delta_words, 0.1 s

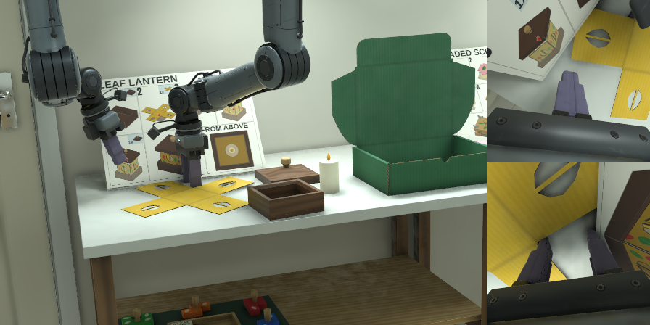R -159 469 1806, 0 100 0, -35 0 94, 51. L -332 393 1767, 28 94 18, 66 -5 -75, 0. Base. Camera 481, -1 23 97, 100 6 0

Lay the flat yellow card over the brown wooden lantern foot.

R down 1 near 2 tipaway 0 open 5 L near 1 open 1
